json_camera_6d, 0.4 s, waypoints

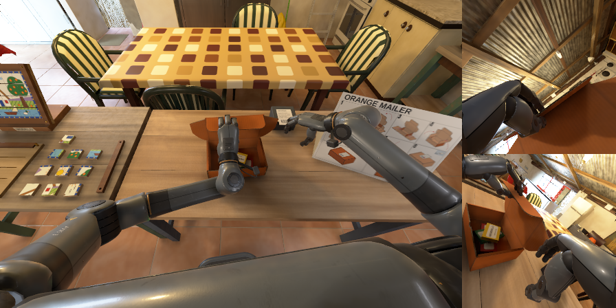R 251 -69 658, -13 46 88, -64 -72 28, 59, tips 17 9 123, 27 84 125, 6 85 125, -16 85 121. L -2 -108 622, -7 -54 84, 3 84 54, 6, tips 16 -36 123, 25 -58 124, 6 -59 126, -14 -58 122. Base. Head -8 54. Camera 669, 0 -58 -81
{"right": {"position": [0.251, -0.069, 0.658], "rotation": [-0.759, 0.526, -0.383, -0.638, -0.718, 0.279], "gripper": 0.059, "thumb": [0.017, 0.009, 0.123], "index": [0.027, 0.084, 0.125], "middle": [0.006, 0.085, 0.125], "ring": [-0.016, 0.085, 0.121]}, "left": {"position": [-0.002, -0.108, 0.622], "rotation": [0.997, -0.059, 0.040, 0.028, 0.839, 0.543], "gripper": 0.006, "thumb": [0.016, -0.036, 0.123], "index": [0.025, -0.058, 0.124], "middle": [0.006, -0.059, 0.126], "ring": [-0.014, -0.058, 0.122]}, "base": [0.000, 0.000, 0.000], "head": [-0.144, 0.950]}

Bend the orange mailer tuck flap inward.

{"right": {"position": [0.250, -0.069, 0.657], "rotation": [-0.759, 0.526, -0.383, -0.638, -0.718, 0.279], "gripper": 0.059, "thumb": [0.017, 0.009, 0.123], "index": [0.027, 0.085, 0.124], "middle": [0.006, 0.085, 0.125], "ring": [-0.016, 0.085, 0.121]}, "left": {"position": [-0.012, -0.074, 0.607], "rotation": [0.998, -0.065, 0.023, 0.044, 0.855, 0.517], "gripper": 0.023, "thumb": [0.017, -0.027, 0.123], "index": [0.026, -0.068, 0.125], "middle": [0.006, -0.069, 0.124], "ring": [-0.015, -0.070, 0.121]}, "base": [0.000, 0.000, 0.000], "head": [-0.143, 0.950]}
